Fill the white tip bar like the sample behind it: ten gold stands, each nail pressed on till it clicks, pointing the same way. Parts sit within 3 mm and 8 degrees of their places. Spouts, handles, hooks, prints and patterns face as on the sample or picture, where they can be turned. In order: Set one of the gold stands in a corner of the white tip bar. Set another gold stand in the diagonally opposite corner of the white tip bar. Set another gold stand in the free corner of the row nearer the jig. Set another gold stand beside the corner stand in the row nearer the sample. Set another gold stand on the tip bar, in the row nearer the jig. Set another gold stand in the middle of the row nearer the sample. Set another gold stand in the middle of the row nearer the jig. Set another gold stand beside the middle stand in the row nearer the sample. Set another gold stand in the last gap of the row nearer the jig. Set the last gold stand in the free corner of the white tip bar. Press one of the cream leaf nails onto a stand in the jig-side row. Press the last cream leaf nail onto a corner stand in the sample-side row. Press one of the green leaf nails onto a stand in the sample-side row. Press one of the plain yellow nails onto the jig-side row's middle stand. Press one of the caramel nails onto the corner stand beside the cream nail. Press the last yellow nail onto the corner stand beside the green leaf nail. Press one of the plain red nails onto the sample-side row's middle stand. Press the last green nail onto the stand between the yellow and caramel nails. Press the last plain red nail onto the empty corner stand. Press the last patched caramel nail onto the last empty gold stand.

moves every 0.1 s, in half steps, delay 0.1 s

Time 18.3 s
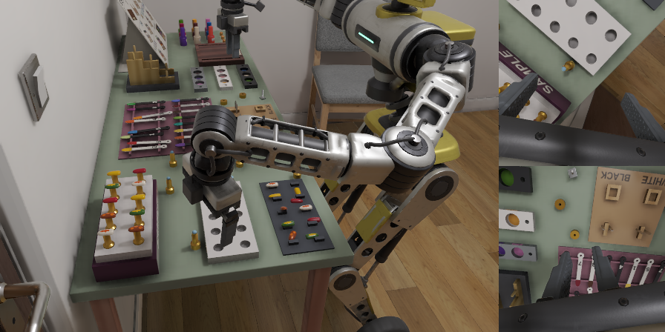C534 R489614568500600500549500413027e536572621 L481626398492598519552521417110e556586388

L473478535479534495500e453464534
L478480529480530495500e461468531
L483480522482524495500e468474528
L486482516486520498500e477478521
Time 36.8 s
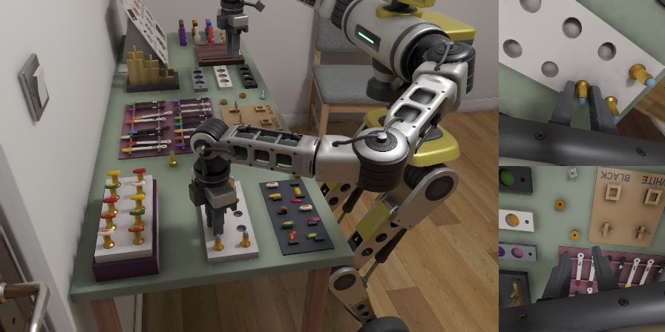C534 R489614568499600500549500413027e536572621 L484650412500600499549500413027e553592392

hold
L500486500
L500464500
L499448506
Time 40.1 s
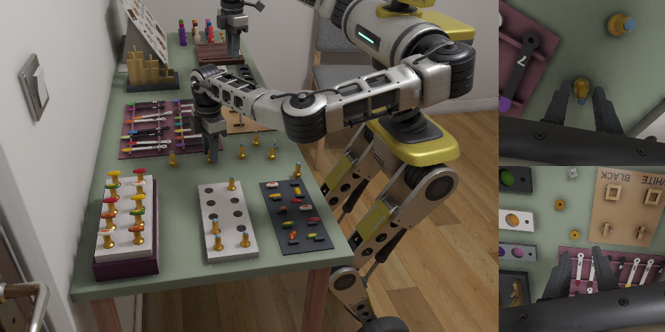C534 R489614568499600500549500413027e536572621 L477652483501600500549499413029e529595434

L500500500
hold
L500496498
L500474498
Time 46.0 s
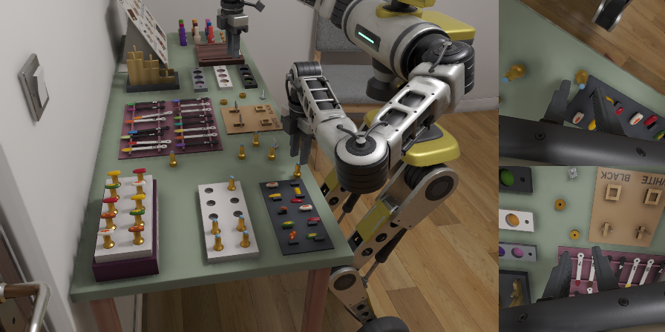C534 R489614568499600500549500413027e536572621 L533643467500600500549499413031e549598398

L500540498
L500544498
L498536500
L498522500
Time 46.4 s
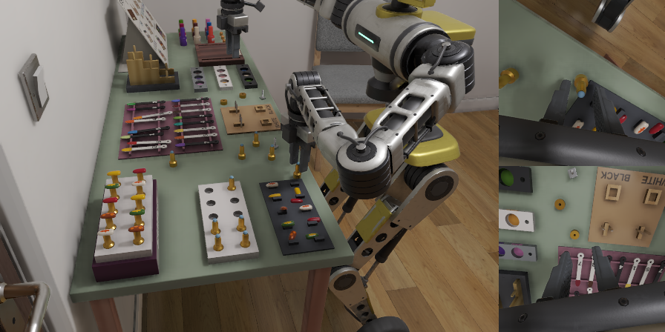C534 R489614568499600500549500413027e536572621 L533650467501600500549499413031e551601397

hold
hold
L500498500500500500470
hold
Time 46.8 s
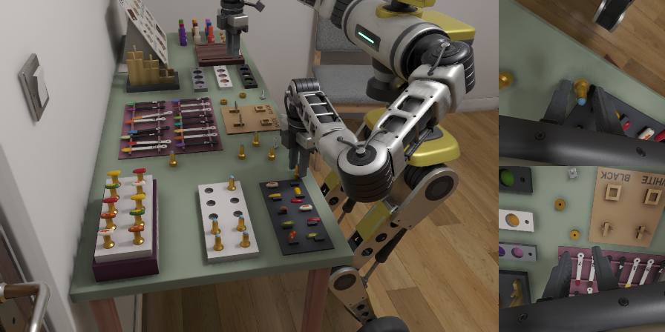C534 R489614568499600500549500413027e536572621 L533652467501600500549499413031e551602397

hold
hold
L498496500
L493474495
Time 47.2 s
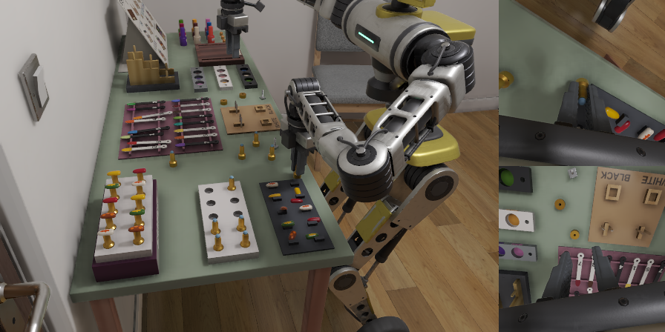C534 R489614568499600500549500413027e536572621 L532652467501600500549499413011e551602397

L482454483
L457454462e505460479
L430468441
L417482432
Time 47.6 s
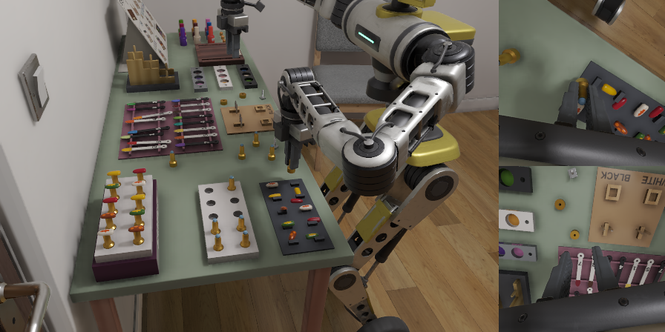C534 R489614568499600500549500413027e536572621 L526644461501600500549499413011e551597395

L415494427
L413500427500500502500
L411502427
L413500427
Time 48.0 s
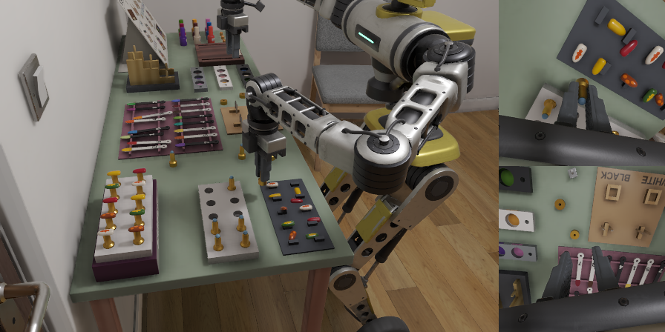C534 R489614568499600500549500413027e536572621 L505643443501600500549500413011e554592391

L415500429
L415504431
L421508434e475488519
L440514451
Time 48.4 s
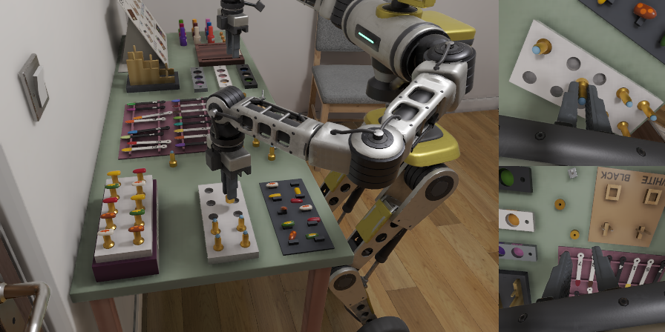C534 R489614568499600500549500413027e536572621 L489643430501600500549500413011e552591393

L464520469
L484516488
L495506495
hold
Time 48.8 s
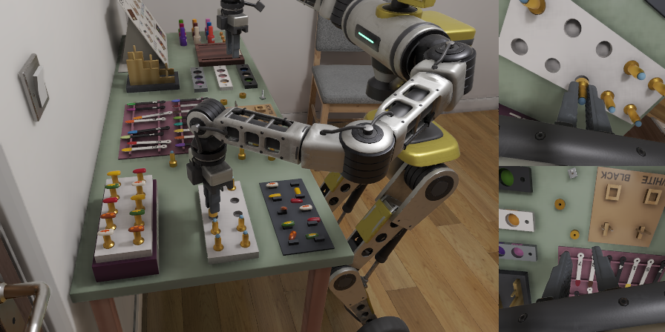C534 R489614568499600500549500413027e536572621 L482646424500600500549500413011e549591396

hold
hold
hold
L500500502
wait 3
L502508500
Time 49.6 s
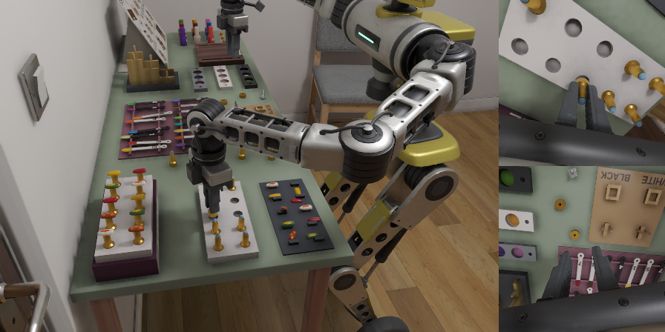C534 R489614568499600500549500413027e536572621 L482646424500600500549500413011e548591396

L502518500
L502522500
L500518502
L500510502
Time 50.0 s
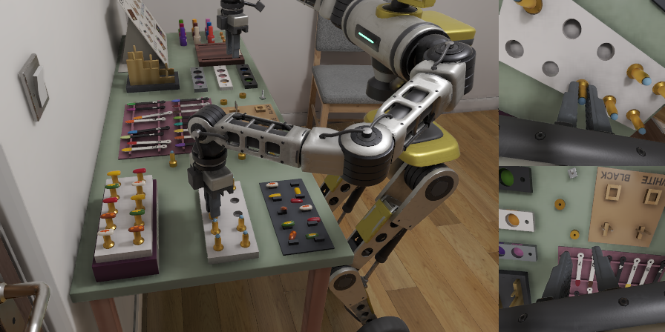C534 R489614568499600500549500413027e536572621 L482650424500600500549500413011e549593396

hold
hold
L500502500500500500516
hold
hold
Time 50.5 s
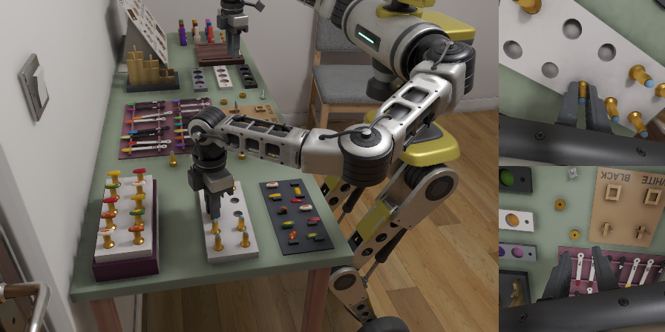C534 R489614568499600500549500413027e536572621 L482650424500600500549500413027e549593396

hold
L500486500
L500466500
L501448504
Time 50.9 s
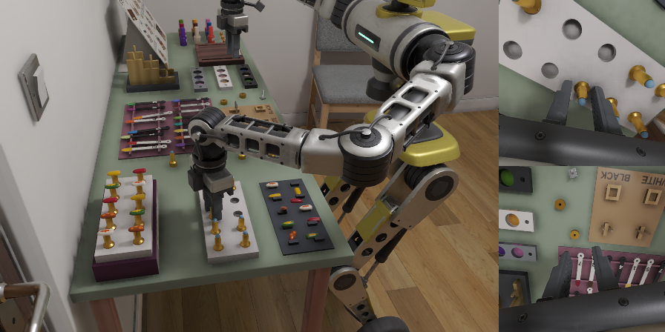C534 R489614568499600500549500413027e536572621 L482650424500600500549500413027e549593396

L503442510
L506454531500500500503
L513476563
L522494586e481500520
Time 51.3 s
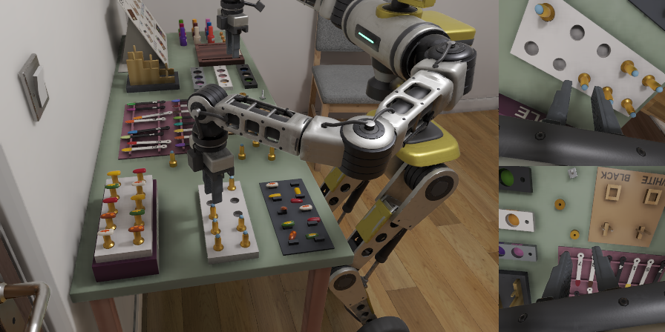C534 R489614568499600500549500413027e536572621 L483638429500600500549500413030e547589397

L525500596e476498525
L522500598e473504533
L522500598e473508536
L524500600
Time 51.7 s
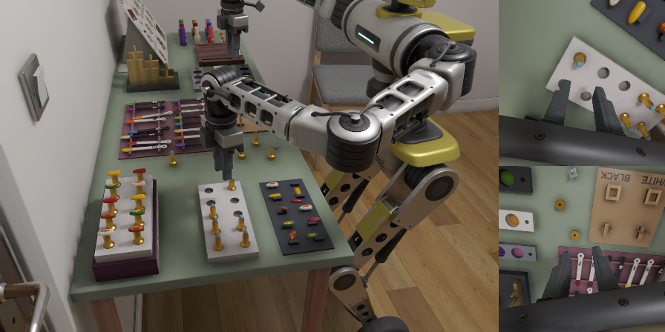C534 R489614568500600500549500413027e536572621 L488638447500600499549499413030e543589401

L524500600
L524500598
L524502598
L523504596
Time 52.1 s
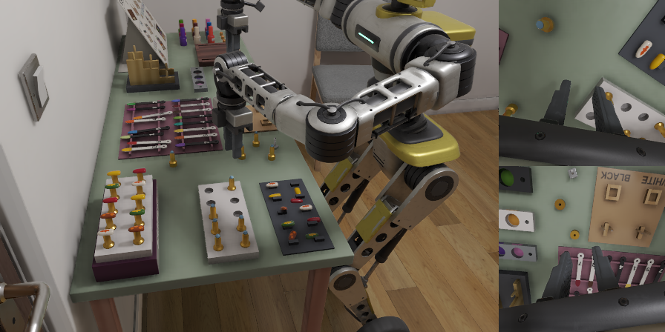C534 R489614568500600500549500413027e536572621 L493638471500600499549499413030e534591415

L521506592
L516514569
L509528534e495510521
L503528508e499506506
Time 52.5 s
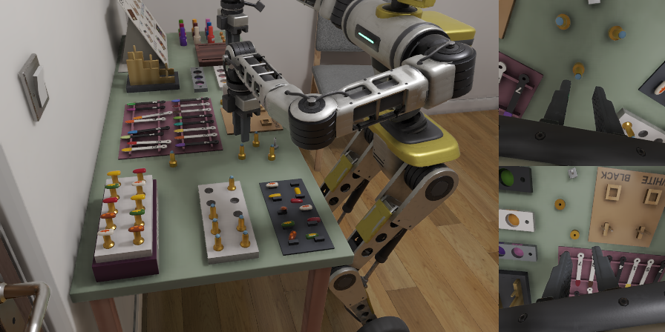C534 R489614568499600500549500413027e536572621 L497640487500600499549499413030e531593424

L498516500
hold
hold
hold
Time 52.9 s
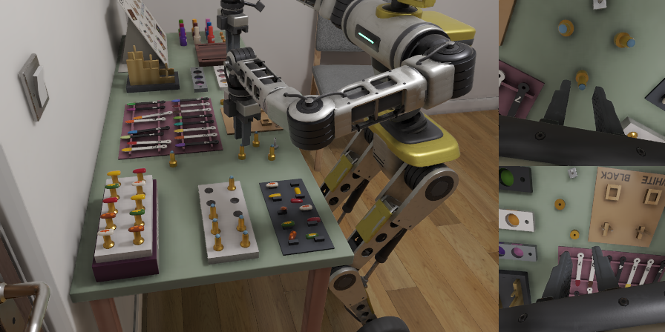C534 R489614568499600500549500413027e536572621 L497643488500600500549500413030e531594425

hold
L500518498
L500536498
L500542498
L498534500
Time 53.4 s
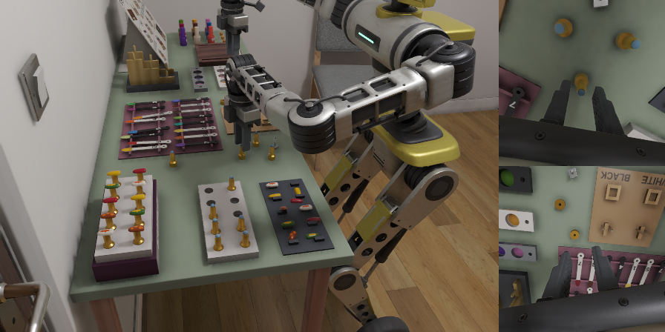C534 R489614568499600500549500413027e536572621 L497649488500600500549500413030e532597425

L500520500
hold
L500500500
L500500500500500500470
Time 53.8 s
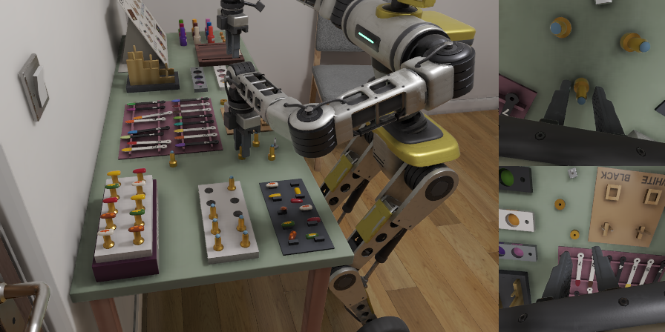C534 R489614568499600500549500413027e536572621 L497652488500600500549500413030e532598425

hold
hold
hold
L500496500
L500476498
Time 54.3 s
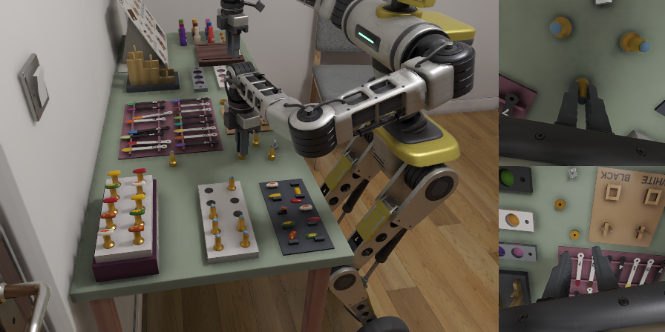C534 R489614568499600500549500413027e536572621 L497652488500600500549500413011e532598425

L499450490
L498430471
L497428449
L497448423
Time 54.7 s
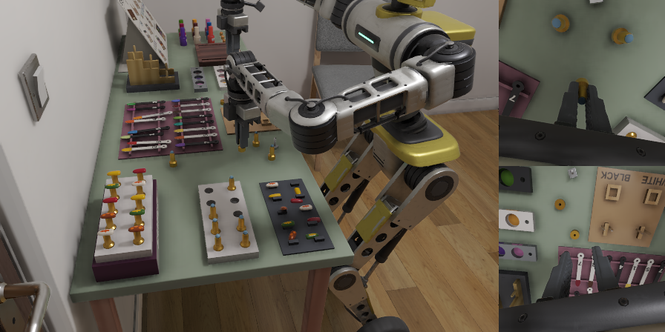C534 R489614568499600500549500413027e536572621 L497643485500600500549500413011e532594422

L497474405e533482426
L499492395e541488423
L497498394e544492430
L495500394
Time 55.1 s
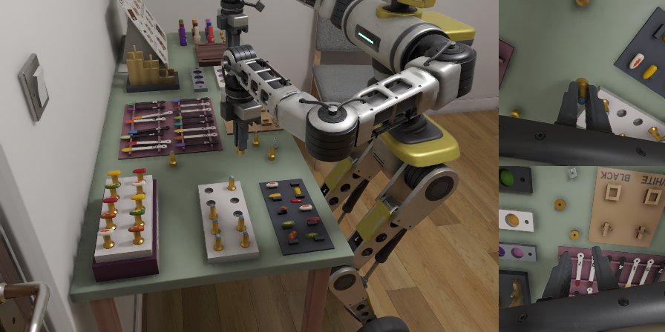C534 R489614568500600500549500413027e536572621 L497635463500600500549500413011e541589404

L497500394
L497502394
L497506396
L497524407
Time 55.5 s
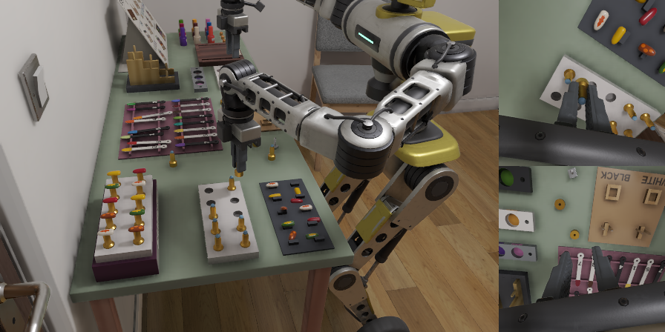C534 R489614568499600500549500413027e536572621 L496635443500600500549500413011e549589395

L497542423
L499548451
L499540480
L501524496
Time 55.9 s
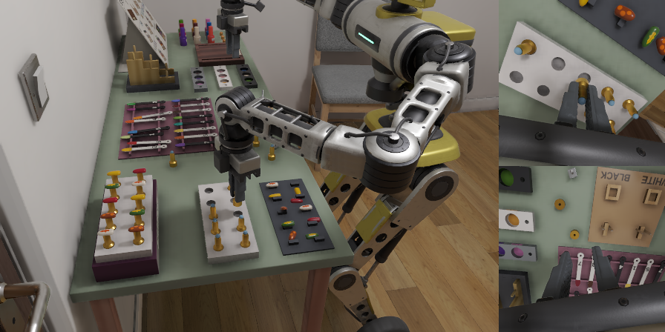C534 R489614568499600500549500413027e536572621 L496644426500600500549500413011e557592389

hold
L500500500
hold
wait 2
L500508500
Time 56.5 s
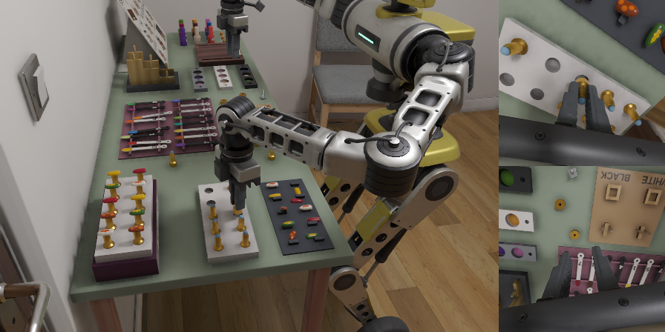C534 R489614568499600500549500413027e536572621 L496646426500600500549500413011e557592389

L500518500e500500500
L500524500
L500518500
L500512502
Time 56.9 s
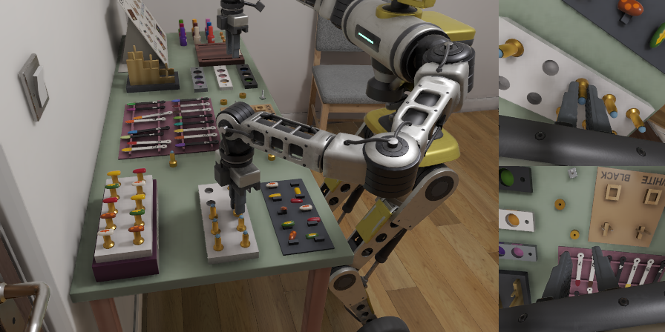C534 R489614568499600500549500413027e536572621 L496650426500600500549500413011e557593389

hold
L500502500
hold
L500502498500500500516
hold
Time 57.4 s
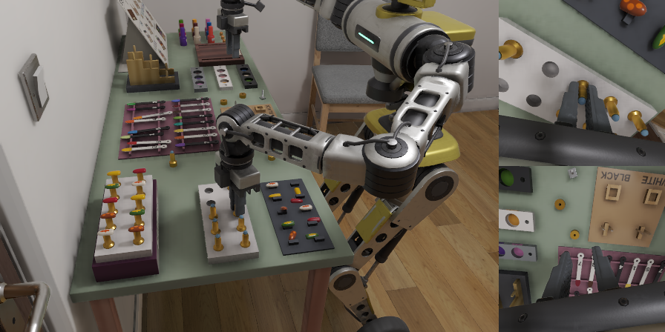C534 R489614568499600500549500413027e536572621 L496650426500600500549500413011e557593389

hold
hold
L500496500
L500478500
L500456502
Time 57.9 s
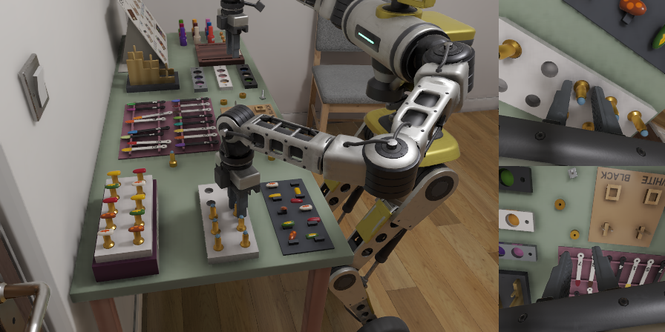C534 R489614568499600500549500413027e536572621 L496650426500600500549499413027e557593389

L495442507
L488444514500502500503
L468464538498508502500
L449486561497514506500
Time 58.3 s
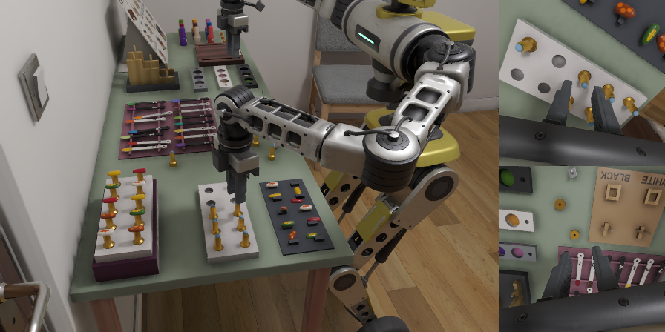C534 R489614568499600500549500413027e536572621 L494638428500600500548500412030e553589391

L437496576497520510500
L434500579496524512500e441490562
L432500581494528513500
L430500583496528516500
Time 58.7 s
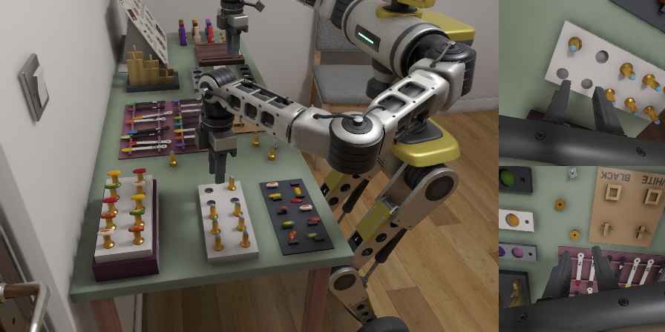C534 R489614568499600500549500413027e536572621 L480637445493600497533500406030e540588405

L432502583498528516500
L432500581498528514500
L432498581498526514500
L432500581498524514500
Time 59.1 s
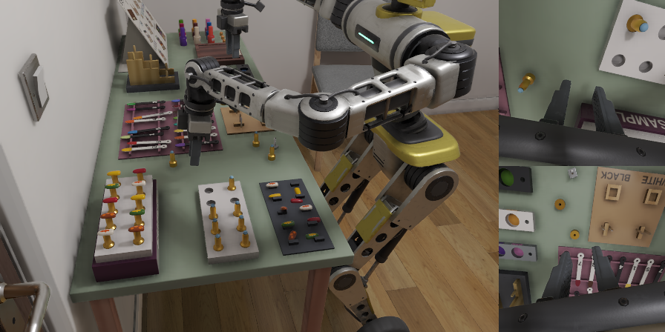C534 R489614568499600500549500413027e536572621 L465637462482598497513500401030e531587422

L434504579500520512500
L443508573501516510500
L464522543501510506500
L486532516
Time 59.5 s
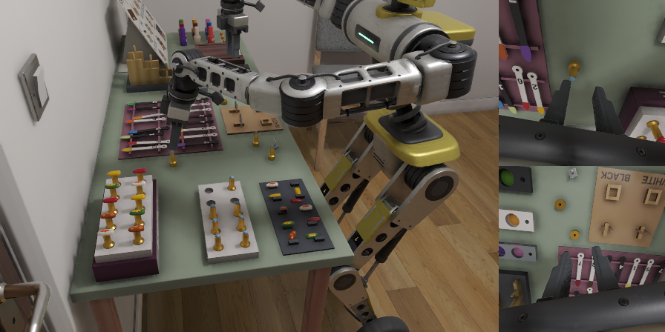C534 R489614568499600500549500413027e536572621 L452639478475597500499499400030e526587440

L498526500
hold
hold
hold
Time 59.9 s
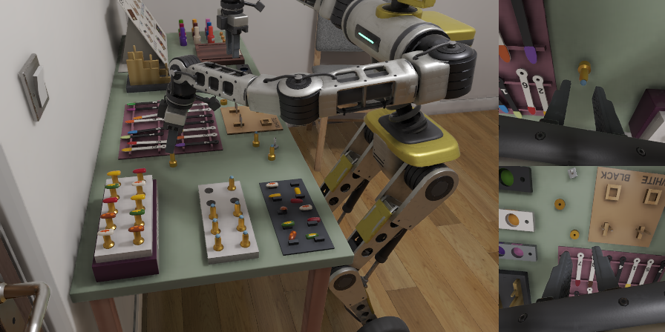C534 R489614568499600500549500413027e536572621 L451643479474597500498500400030e526589440

hold
L500518500
L498536500
L498544500e501516510
L500536500e501510504
